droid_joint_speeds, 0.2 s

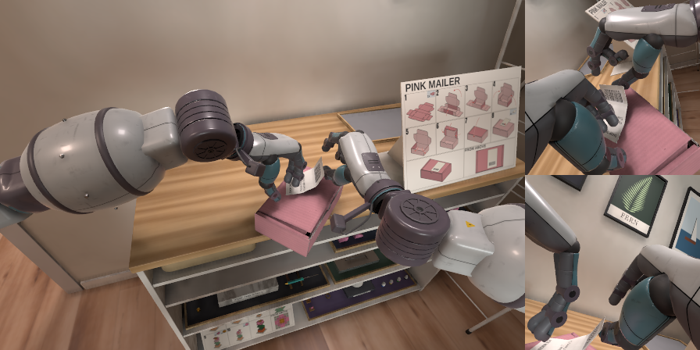R joints 92 60 -83 134 -20 -60 103, 710 -112 154, 73 29 -62, 65 0 76, 17, tips 21 31 153, 23 83 155, 9 54 93. L joints 94 44 -66 124 55 -64 39, 646 -14 117, 6 -18 -98, -76 64 -16, 36, tips 21 -30 153, 30 -86 154, 6 -86 154. Torso joints 412. Base. Head 4 41. Camera 229 6 512, 75 5 -66, 7 -100 0

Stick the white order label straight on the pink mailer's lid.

[-0.05, -0.34, -0.01, 0.08, -0.06, -1.07, -0.12, 0.86, 0.000, 0.000, 0.000, 0.000, 0.000, 0.000, 0.000, 0.000, 0.000, 0.09, -0.06, -0.04, -0.14, 0.34, -0.06, -0.29, 0.70, 0.000, 0.000, 0.000, 0.000, 0.000, 0.000, 0.000, 0.000, 0.000, -0.003, 0.000, 0.000, 0.00, 0.00, 0.00]
